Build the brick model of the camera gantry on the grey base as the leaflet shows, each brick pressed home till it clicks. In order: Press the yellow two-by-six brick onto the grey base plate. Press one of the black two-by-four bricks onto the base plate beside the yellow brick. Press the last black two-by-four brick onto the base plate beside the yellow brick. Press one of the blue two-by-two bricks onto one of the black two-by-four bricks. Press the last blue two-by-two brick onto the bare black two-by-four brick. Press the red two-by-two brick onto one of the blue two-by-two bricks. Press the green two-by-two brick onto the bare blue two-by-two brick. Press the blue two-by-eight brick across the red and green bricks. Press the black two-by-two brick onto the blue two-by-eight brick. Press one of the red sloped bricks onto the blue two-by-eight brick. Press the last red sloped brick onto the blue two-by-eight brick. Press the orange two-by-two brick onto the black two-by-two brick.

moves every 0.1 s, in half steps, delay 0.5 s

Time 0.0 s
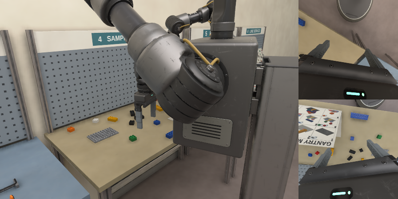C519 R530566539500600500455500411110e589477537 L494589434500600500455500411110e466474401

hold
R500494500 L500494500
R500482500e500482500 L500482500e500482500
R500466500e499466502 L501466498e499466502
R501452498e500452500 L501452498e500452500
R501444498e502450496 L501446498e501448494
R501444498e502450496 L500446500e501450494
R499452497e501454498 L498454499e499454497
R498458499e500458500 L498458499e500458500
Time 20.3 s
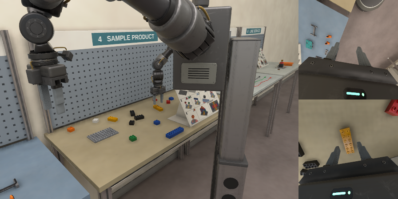C519 R513633609500600500587500550053e554517619 L430553380500600501582500443053e468467336

hold
hold
R497512500
R496526499 L501500498
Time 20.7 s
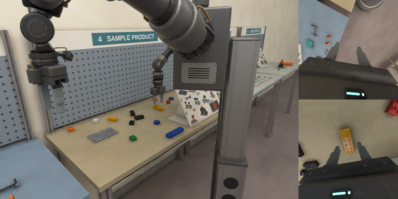C519 R513633610500600500587500550053e553517619 L429553381500600500582500443053e468467336

R498536499e481526495
R500536500e491526495
R500528500
R500518500500500500460
R500508500500500500460
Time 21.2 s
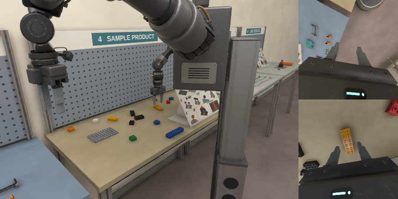C519 R513634610500600500587500550053e553517618 L429553381500600500582500443053e468467336

R500504500500500500460
R500502500500500500460
R500500500500500500468
hold
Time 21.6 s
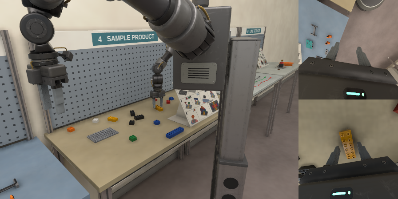C519 R513641610500600500587500550053e550522618 L429553381500600500582500443053e468467336

R500498500
R500490500
R500476500
R500462500
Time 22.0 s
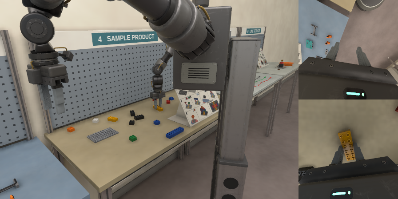C519 R513642610500600500587500550031e549522617 L430553381500600500582500443053e468467336

R501458498
R501472498
hold
hold
hold
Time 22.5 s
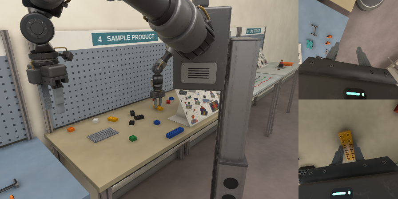C519 R513640610500600500587500550031e550521618 L429553381500600500582500443053e468467336

hold
R493498492
R485496483
R468496464
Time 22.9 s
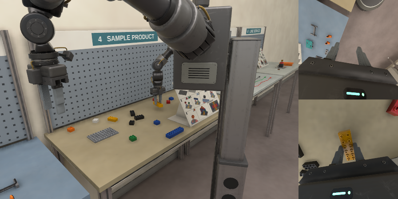C519 R513634609500600500587500550031e554518618 L430553381500600500582500443053e468467336

R452498445500498500500
R432498425501496498500
R422496411501494498500e405514480
R413494404500492500500e395516471
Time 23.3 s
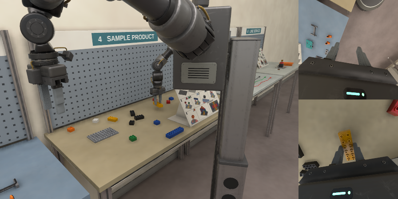C519 R512634609500600500587500550031e553519618 L430553381500600500582500443053e468467336

R412494403500492500500e394514466
R416496404500492500500e396520457
R413496404500492500500e397518450
R413496404500494500500e396514441
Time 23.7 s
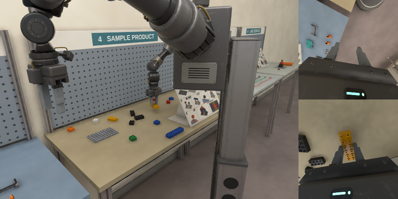C519 R503634599500600500586500551031e544521617 L430553381500600500582500443053e468467336

R414496402500494500500e399514434
R414496402500492500500e404510428
R416496404500492500500e409508421
R414496402499492502500e413508414
